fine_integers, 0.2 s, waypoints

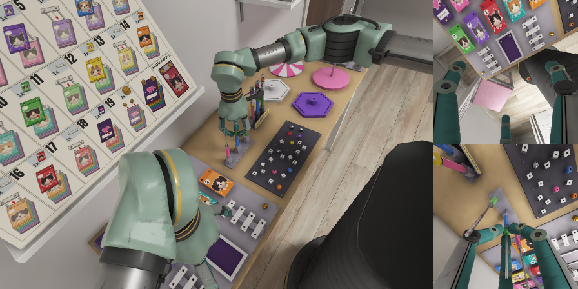R 599 -88 116, 0 0 -100, -50 87 0, 11, tips 0 -13 147, 12 7 147, -11 7 147. L 421 270 257, 0 0 -100, 0 -100 0, 142, tips 0 82 147, 71 -41 147, -71 -41 147. Camera 282 303 699, 45 -42 -79, -79 -59 -14
59891,-8788,11553,8051,-30365,46,1096,0,-1297,14681,1234,674,14674,-1140,706,14664,42050,27026,25687,31410,4,-28,14210,0,8201,14657,7110,-4103,14652,-7110,-4103,14653

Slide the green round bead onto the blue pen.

59887,-8829,11526,8053,-30363,44,0,0,-986,14544,818,391,14477,-745,544,14507,42053,27009,25688,31419,4,-22,14210,0,8202,14656,7111,-4104,14652,-7110,-4104,14653
